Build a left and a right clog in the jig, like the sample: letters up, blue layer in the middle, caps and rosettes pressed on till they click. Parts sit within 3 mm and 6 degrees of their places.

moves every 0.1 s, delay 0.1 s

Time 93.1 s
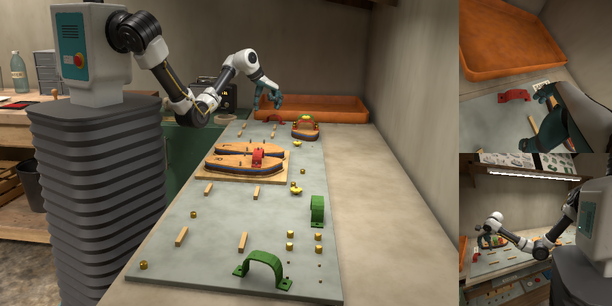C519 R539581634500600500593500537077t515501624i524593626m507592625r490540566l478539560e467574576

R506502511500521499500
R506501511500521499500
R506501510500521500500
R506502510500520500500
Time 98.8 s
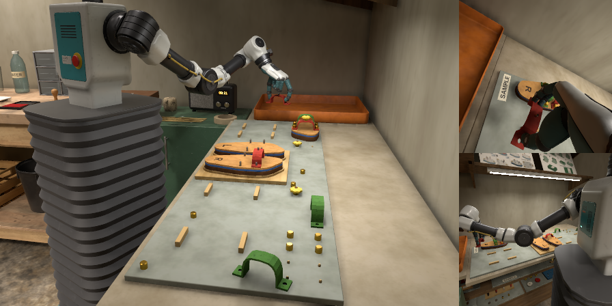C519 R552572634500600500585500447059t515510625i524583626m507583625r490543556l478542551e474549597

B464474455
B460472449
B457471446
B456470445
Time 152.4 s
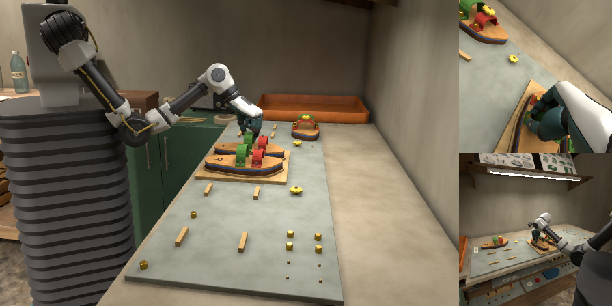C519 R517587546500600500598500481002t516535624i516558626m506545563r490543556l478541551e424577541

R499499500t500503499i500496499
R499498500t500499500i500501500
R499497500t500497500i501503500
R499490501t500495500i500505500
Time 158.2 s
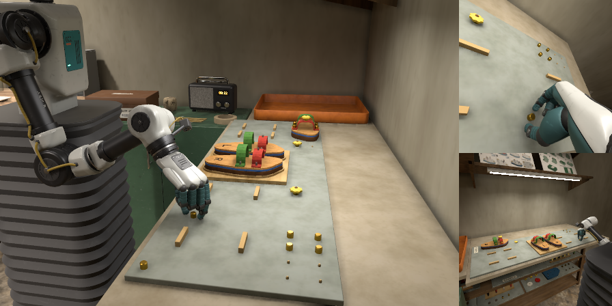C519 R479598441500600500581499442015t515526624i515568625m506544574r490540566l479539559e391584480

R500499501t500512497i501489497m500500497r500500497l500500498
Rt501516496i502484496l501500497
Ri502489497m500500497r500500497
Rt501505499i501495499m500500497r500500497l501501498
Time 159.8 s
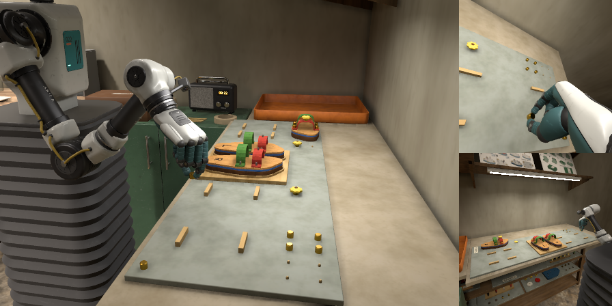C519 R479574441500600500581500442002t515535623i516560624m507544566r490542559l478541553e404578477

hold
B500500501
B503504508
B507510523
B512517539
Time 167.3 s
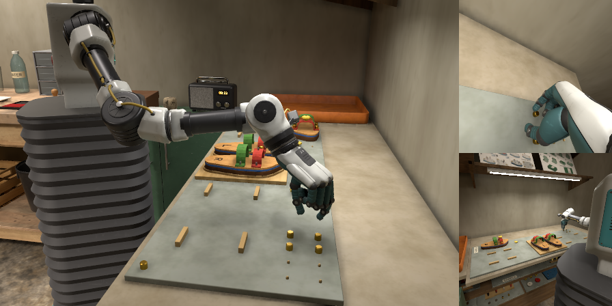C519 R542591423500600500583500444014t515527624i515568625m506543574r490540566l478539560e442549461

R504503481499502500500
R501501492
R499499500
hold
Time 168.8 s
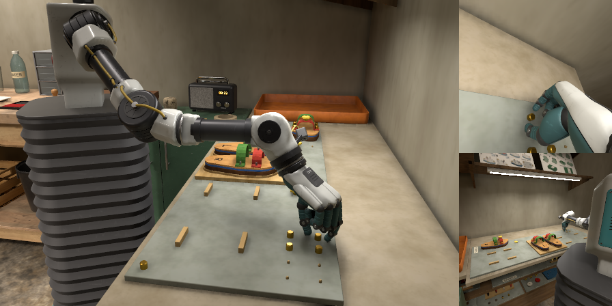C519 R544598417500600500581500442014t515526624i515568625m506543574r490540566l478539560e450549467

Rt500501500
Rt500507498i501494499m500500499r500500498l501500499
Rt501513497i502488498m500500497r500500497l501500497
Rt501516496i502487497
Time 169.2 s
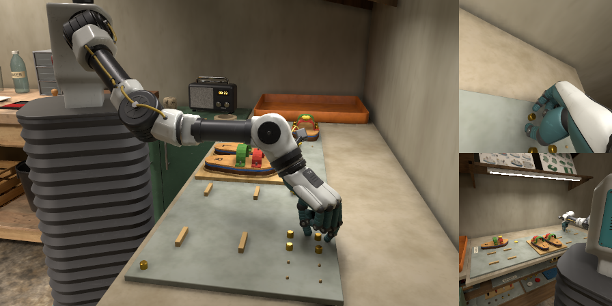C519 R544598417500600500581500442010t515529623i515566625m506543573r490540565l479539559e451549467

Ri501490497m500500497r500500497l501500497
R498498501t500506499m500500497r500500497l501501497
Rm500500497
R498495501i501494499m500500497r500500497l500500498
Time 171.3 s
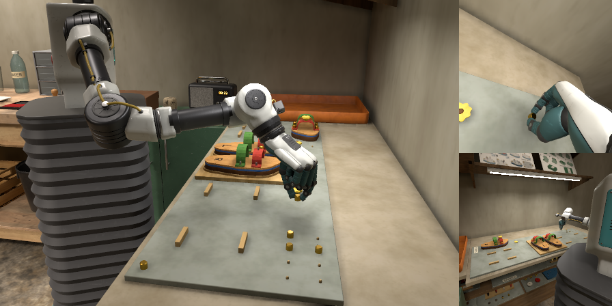C519 R536587443500600499587499450001t516536623i516560624m507544563r490542556l478541551e434549456

R481486559501493500500
R482485560501493501500
R482485560500493501500
R483485560500493500500
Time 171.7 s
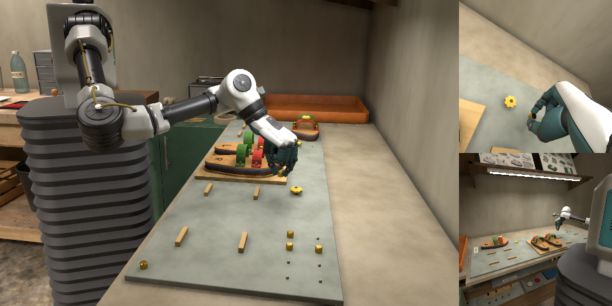C519 R529582466500600500591500458001t516536623i516560624m507544563r490542556l478541551e430550455

R482486560500493500500
R482486559501493500500
R482487559501493501500
R482489559500493501500
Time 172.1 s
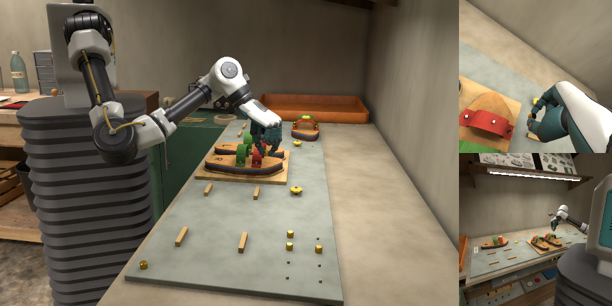C519 R522577491501600500595499468001t516536623i516560624m507544563r490542556l478541551e433569476

R483491559500493500500
R482494560500493500500
R482497559500493500500
R483500555500494501500
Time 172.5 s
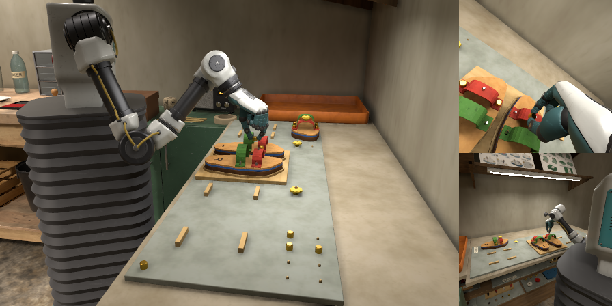C519 R517575511501600500597499476001t516536623i516560624m507544563r490542556l478541551e436580502

R487506540500495501500
R492511525
R496510510
hold
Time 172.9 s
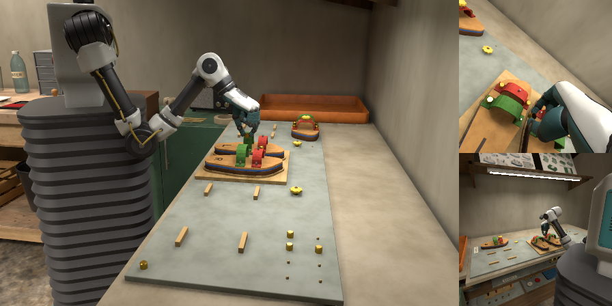C519 R513578526500600500598500481001t516536623i516560624m507544563r490542556l478541551e432583529

hold
hold
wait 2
Rt500509497r500501500
hold
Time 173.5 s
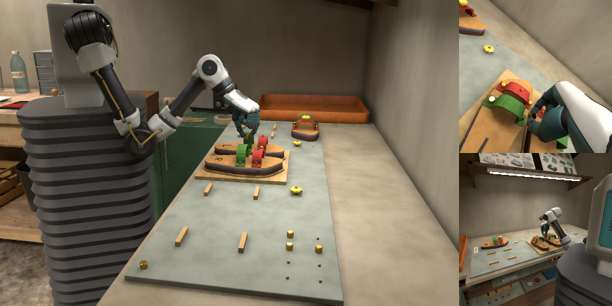C519 R513578526500600500598500481001t516536623i516560624m507544563r490542556l478541551e431583531

R500499500
hold
hold
hold
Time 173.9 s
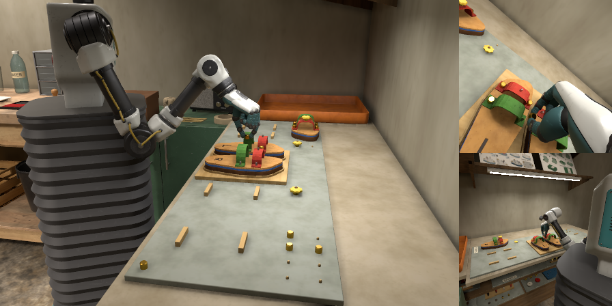C519 R513578526500600500598500481001t515537623i516560624m507544563r490543556l478542551e431583530

R498506503
R498513504
R498516504
R499513503
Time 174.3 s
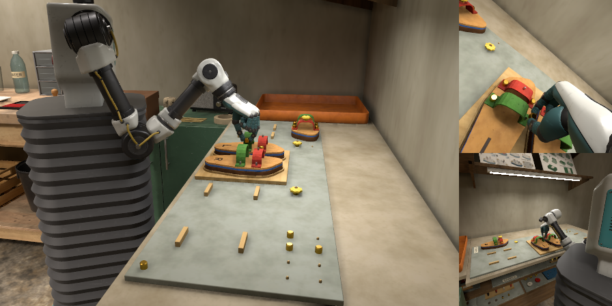C519 R513582526500600500598500481001t515537623i516560624m507544563r490543556l478542551e429584531

R499511502
R499509501
hold
hold
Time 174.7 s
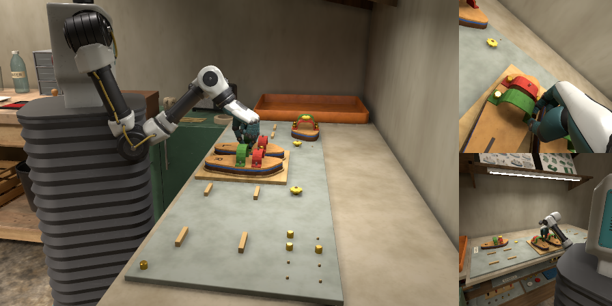C519 R513587527500600500598500481001t515537623i516560624m507544563r490543556l478542551e425585531

hold
R499499501t501507498i501493498
Rt500502499i500498499
Rt500499500i500501500
R499497501t500497500i500503500
R499491501t500496500i500503500
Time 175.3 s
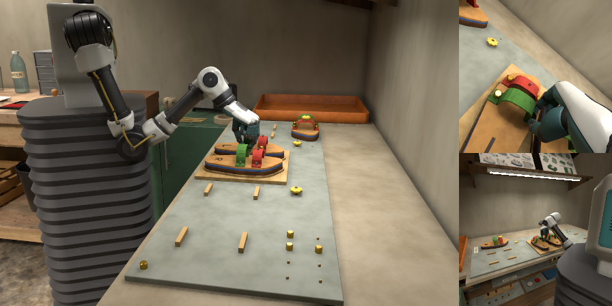C519 R513587527500600500598500481002t515536623i516561624m507544563r490543556l478542551e425585530

R500484501
R500476501t500496500m500500502r500499501l500499501
R499471501t500496501i499502501m500499506r500500503
R499472501t500496501i499503501m500498505r500498506l501498505
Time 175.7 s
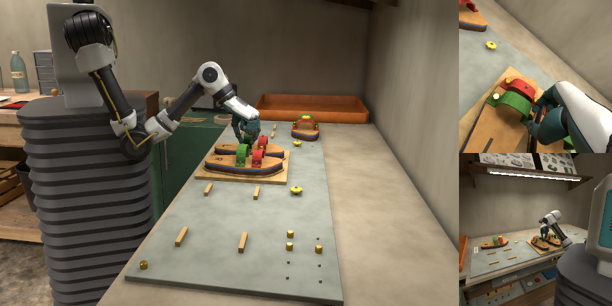C519 R513582527500600500598500481008t515532623i516564624m507544563r490543556l478541551e428584531

R499478501t501496501m500500506r500499504l501499504
R499488501i500501500m500500505r500497504l501498504
Rr500498503l500500504
R499498500r500499503
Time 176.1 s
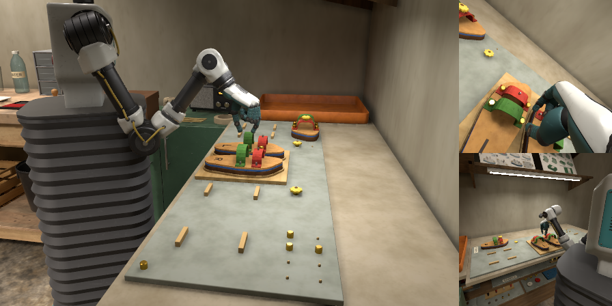C519 R513574527500600500598500481014t515527624i515567625m507543571r490540562l479539556e434582533

Rm500500502
Rr500500502l501500501
Rr500501502 B501498495
B504492482
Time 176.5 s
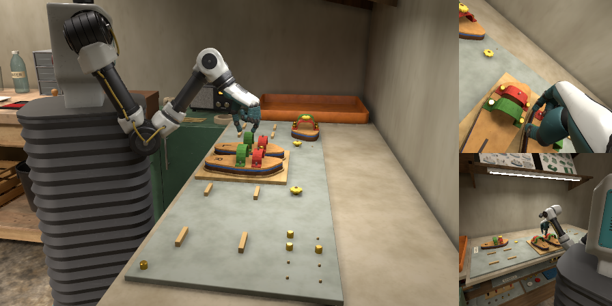C519 R513574527500600500598500481014t515527624i515567625m507543573r490540565l478539559e434582533

B506486469
B507484466
B505489477
hold
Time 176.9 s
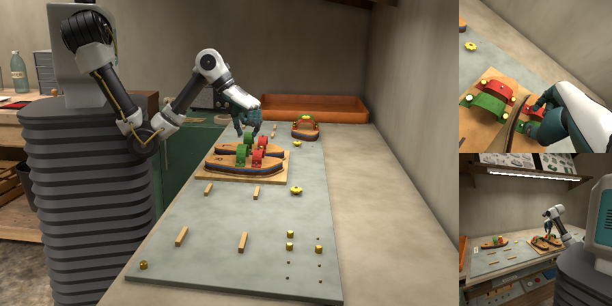C519 R513574514500600500597500474014t515527624i515567625m507543574r490540566l479539559e435582525

hold
hold
hold
hold
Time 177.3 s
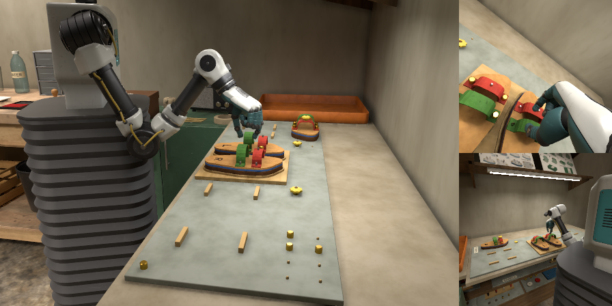C519 R513574512500600500596500473014t515527624i515567625m507543574r490540566l479539559e435581525

hold
hold
R499498502
hold
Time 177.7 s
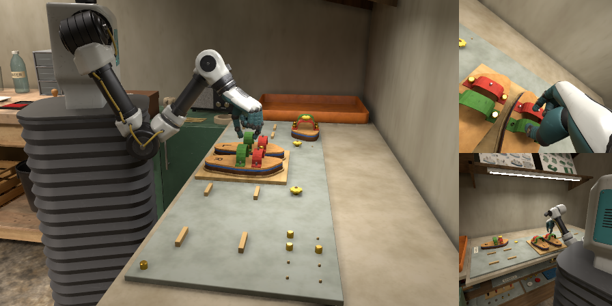C519 R513574511500600500596500473014t515527624i515567625m507543574r490540566l479539559e435582524

hold
R499498499
R501499491500501500500
R503499481500502500500
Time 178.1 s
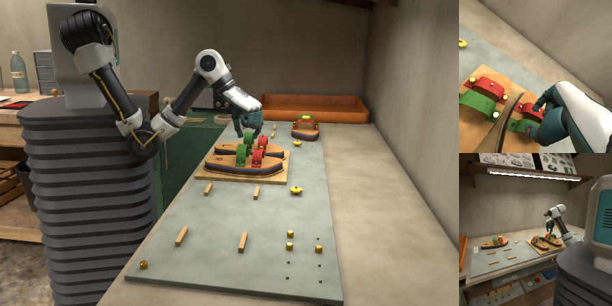C519 R513574511500600500596500473014t515527624i515567625m507543574r490540566l479539559e435582522

R506500467500504500500
R508501455500505500500
R509504448500506500500
R509507447500506500500
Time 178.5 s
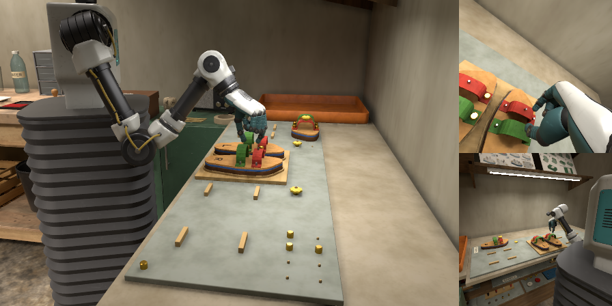C519 R515575499500600500595500468014t515527624i515567625m507543574r490540566l479539559e436581504

R509510446500506499500
R509510447500506499500
R510510447500506499500
R510510447500506500500
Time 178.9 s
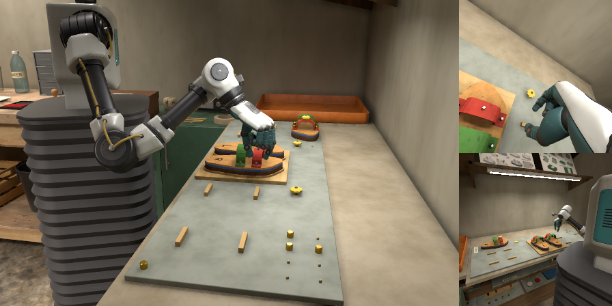C519 R519579475500600500592500460014t515527624i515567625m507543574r490540566l479539559e427568465

R510511447499506500500
R510511446499506500500
R510511446500506499500
R510511446500506499500
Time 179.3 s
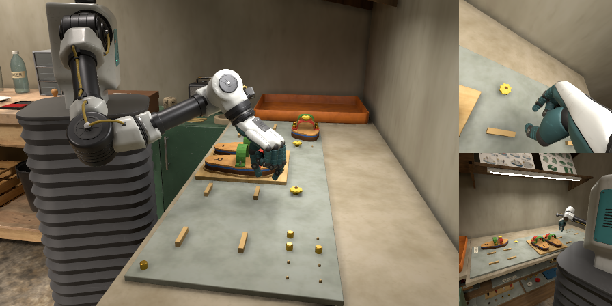C519 R522584457499600500589501454014t515527624i515567625m507543574r490540566l479539559e424557452

R510511446499506499500
R511511447499506499500
R510511449499506500500
R509510453500505500500
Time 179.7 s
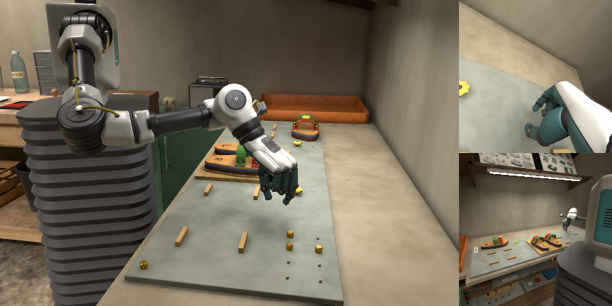C519 R526589435500600500585500447014t515527624i515567625m507543574r490540566l479539559e424549446

R507509463500504500500
R505505473499503499500
R502502487
hold
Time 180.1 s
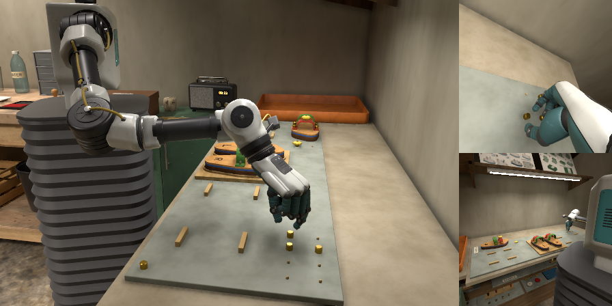C519 R529593419500600501581501442014t515527624i515567625m507543574r490540566l479539559e429550448

hold
hold
hold
R501504504
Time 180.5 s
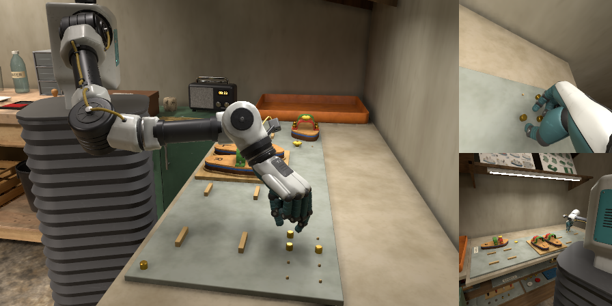C519 R529593418500600500581500441014t515527624i515567625m507543574r490540566l479539559e429550449

R502509506
R502513506
R501512503
R499508501
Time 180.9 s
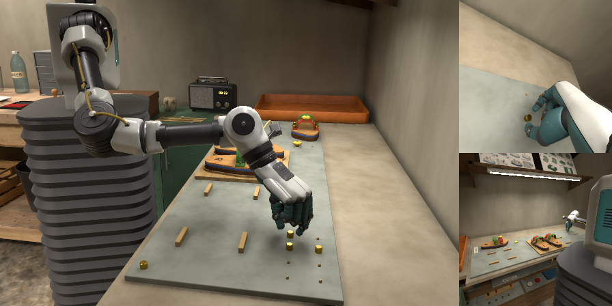C519 R530596419500600500581500441014t515527624i515567625m507543574r490540566l479539559e430553451

R499502501500500500500
hold
hold
Rt499504500i500496500
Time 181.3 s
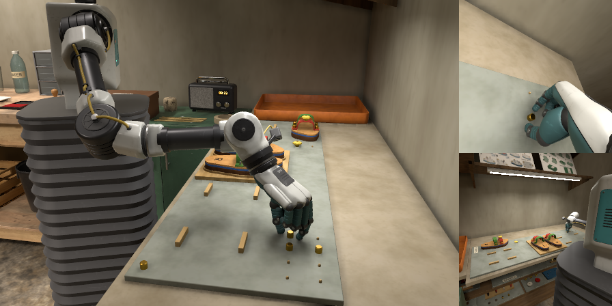C519 R530598419500600500581499441014t515527624i515567625m507543574r490540566l479539559e431554452

hold
Rt500504500i501495500
Rt500503501i500494500
Rt500503501i501494500
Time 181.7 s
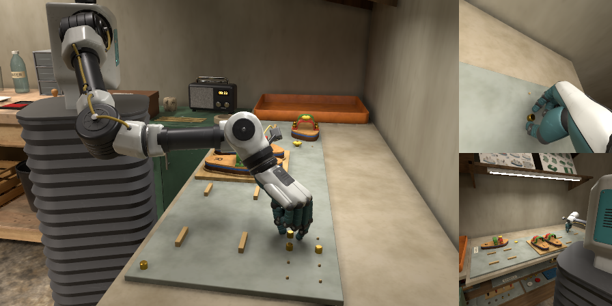C519 R530598419501600500581499441009t515531624i515566626m507543574r490540566l479539559e431554452

Rt500504500i501492499
Rt500506499i501491499
Rt500506499i501491499
Rt500501500i501492499
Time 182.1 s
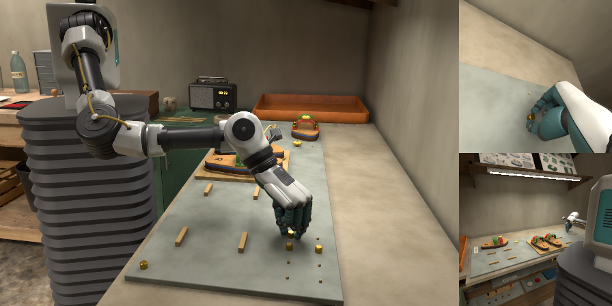C519 R530598419501600500581499441004t515534625i515562626m507543574r490540566l479539559e431554452

Rt500499500i501491499
Rt500503499i501493498
Rt501509497i502489496m500501499r500500498l500500499
Rt502515495i503485494m500500497r500500497l500500497
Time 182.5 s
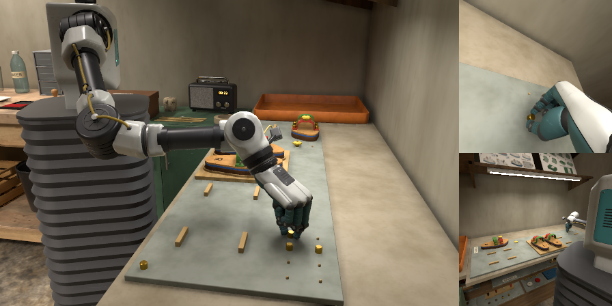C519 R530598419501600500581499441002t515534625i515559627m507543574r490540566l479539559e431554452

hold
R498498502i502485495m500500497r500500497
R498493502i502485495m500500497r500500497l501501498
R499487501m500500497l501501498
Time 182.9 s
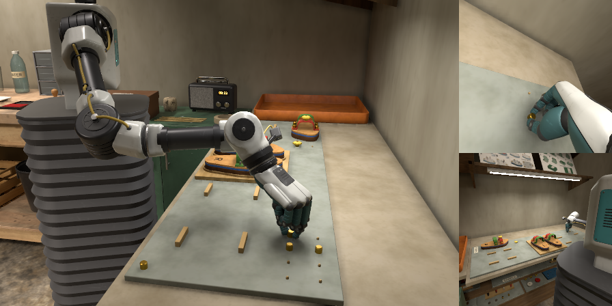C519 R530598419500600500581500441000t515536624i516558626m507543570r490540563l479539556e431554452

R499483501m500500497r500500497l501501498
R499486501m500500497l500500498
R499492501m500500497r500501497l500500498
R499496501
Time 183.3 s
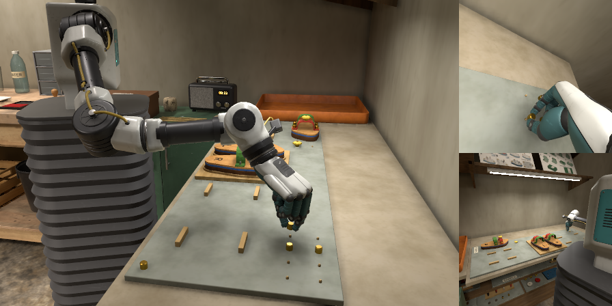C519 R530593419500600500581500441000t515536624i516558626m507544567r490540560l479540554e430551450

Rm500500497r500501497l500501498
hold
R499498502
R498496510500499500500m500501499r500501499l500501499
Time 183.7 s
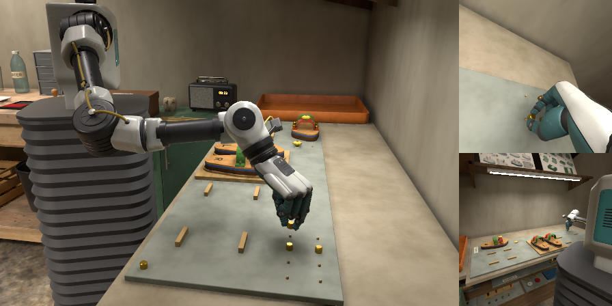C519 R530593419500600500581500441000t515536624i516558626m507544564r490541557l478541551e430551450

R497494520500498500500
R495491534500496500500
R494488545500494500500
R493487552500493500500
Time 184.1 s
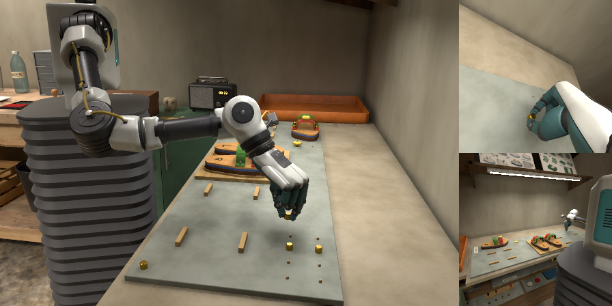C519 R529591428500600500583500444000t515536624i516558626m507545563r490542556l478542551e428552449

R493486555500492500500
R493486556500492501500
R494486556500493501500
R494486556501493500500
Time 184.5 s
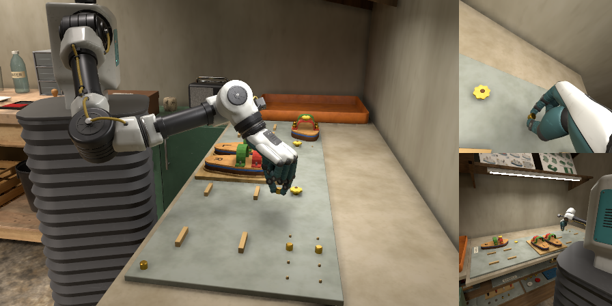C519 R527586452500600499589500454000t515536624i516558626m507545563r490542556l478542551e427558455

R494486556501492500500
R493486555500492500500
R493487556500493501500
R493487557500493501500
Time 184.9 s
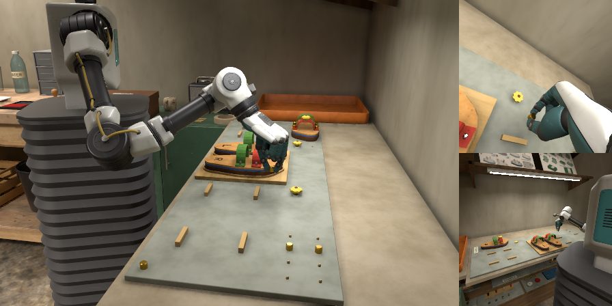C519 R525582470500600500593500462000t515536624i516558626m507545563r490542556l478542551e430567465

R494486556500492500500
R494488556500492500500
R493490556500493500500
R493495555500493500500
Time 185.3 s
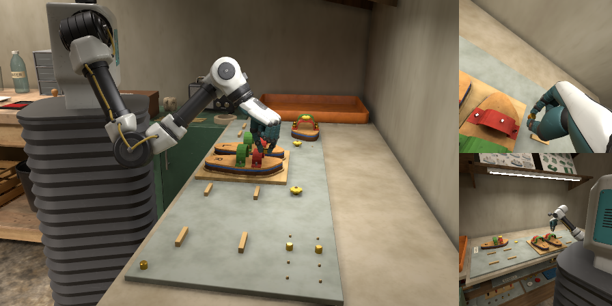C519 R524577492500600500596500472000t515536624i516558626m507545563r490542556l478542551e437577490

R494499550500493500500
R495503539500494501500
R496504526
R497503513
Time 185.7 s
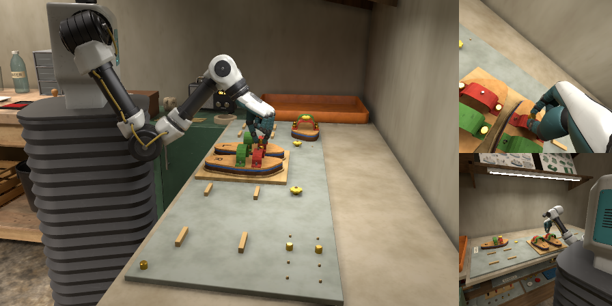C519 R522577510500600500598500480000t515536624i516558626m507545563r490542556l478542551e439581516

hold
hold
hold
R500505502501499499500
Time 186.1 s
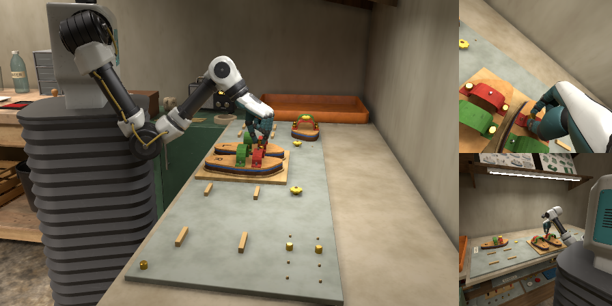C519 R522578512499600500598501480000t515536624i516558626m507545563r490542556l478542551e438581520

R500512504
R499516503
R499514503
R499511501
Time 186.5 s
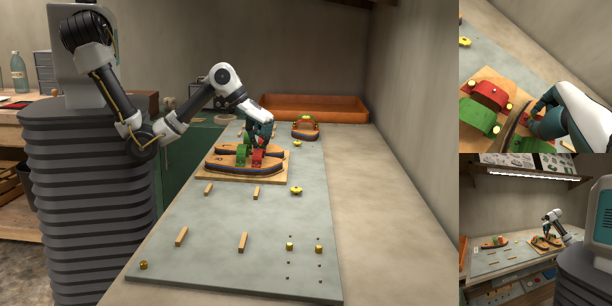C519 R522583513500600501598500481000t515536624i516558626m507545563r490542556l478542551e435582520

R499509501
hold
R499501501
hold
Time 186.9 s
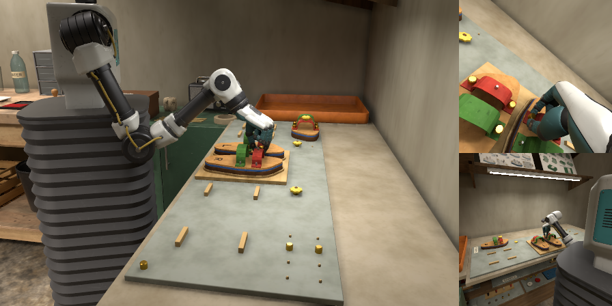C519 R522587513500600501598500481000t515536624i516558626m507545563r490542556l478542551e433583520

hold
hold
Rt501507498i501493498
R499499501t500499500i500499500
Rt500498500i500502500
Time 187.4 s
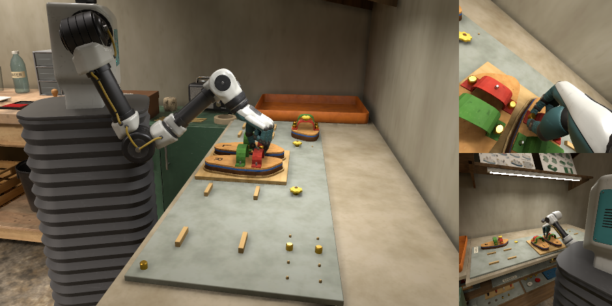C519 R522587513500600501598500481001t515536624i516558626m507545563r490542556l478542551e433583520

R499497501t500496500i500504500
R499491501t500491500i499510499m500500502r500499502l500499501
R499484501t500491500i499510499m500497504r500497503l501497503
R499481501t500495500i499506499m499499507r500499506l500499504
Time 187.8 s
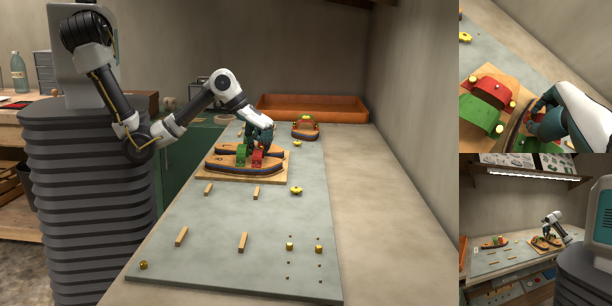C519 R522586513500600501598500481008t515531624i515563626m507545563r490542556l478542551e433583520

R499483501i500501500m499500506r500499504l500499503
R499489500m500500503r500500503l500499506
Ri500498500m500500502r500500502
Rm500500502r500500502
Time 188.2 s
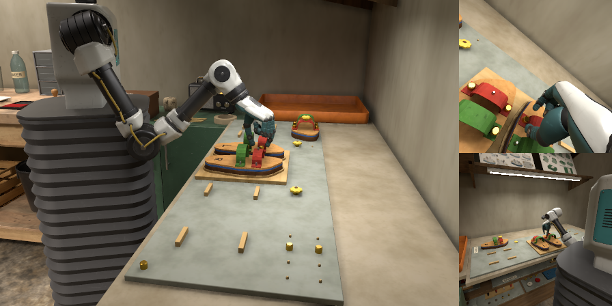C519 R522580513500600501598500481015t515526624i515569626m506543570r490540562l478539557e437581520

Rm500500502r500500502
Rm500500502r500500502
R500495498m500500502r500500502
R501491491499501500500
R504488478499503500500m500501502
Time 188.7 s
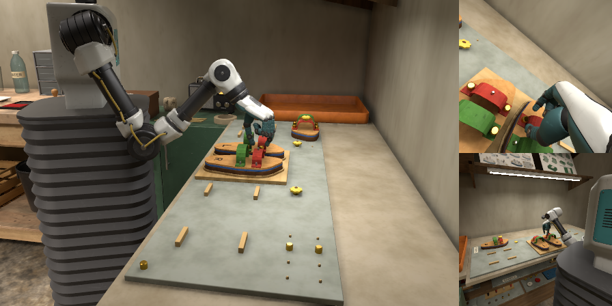C519 R522579512500600501598500481015t515526624i515568625m506543573r490540565l478539559e438581519

R507490462500505500500
R509493449500506500500
R509498443500506500500
R510503442500506500500
